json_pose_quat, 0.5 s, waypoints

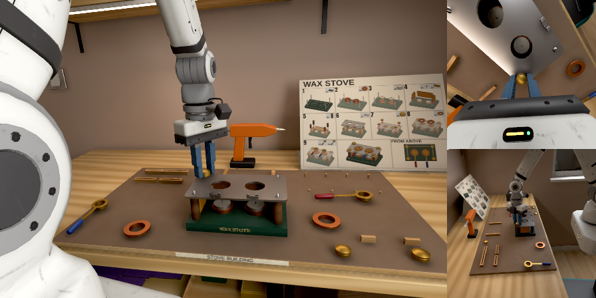R 507 35 103, 0 0 -100, -86 50 0, 24. Base. Camera -13 -204 329, 90 33 -30, 32 -94 -6
{"arm": {"position": [0.507, 0.035, 0.103], "rotation": [0.000, -0.498, 0.867, 0.002], "gripper": 0.024}, "base": [0.000, 0.000, 0.000]}

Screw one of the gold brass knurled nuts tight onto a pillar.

{"arm": {"position": [0.506, 0.034, 0.103], "rotation": [0.000, -0.147, 0.989, 0.002], "gripper": 0.039}}
